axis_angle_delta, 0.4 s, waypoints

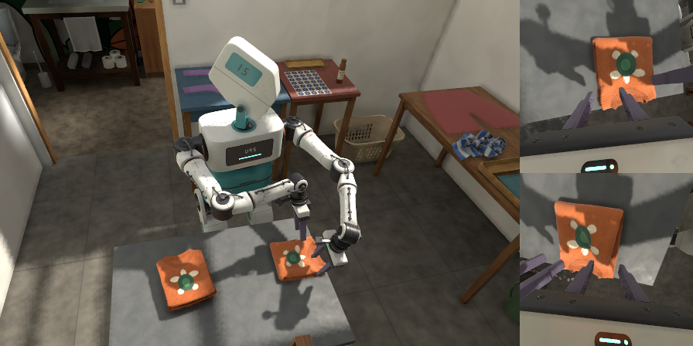R 405 138 878, 22 8 -97, -96 18 -20, 59. L 563 132 873, -22 -16 -96, -97 14 20, 61. Base. Camera 1152 -434 2069, -66 32 -68, 38 92 6

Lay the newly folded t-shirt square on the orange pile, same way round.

right position: 0.7 1.6 -4.8; rotation: 0.66 -0.07 0.75 0.5
left position: -0.4 0.1 -4.2
base: 0.0 0.0 0.0
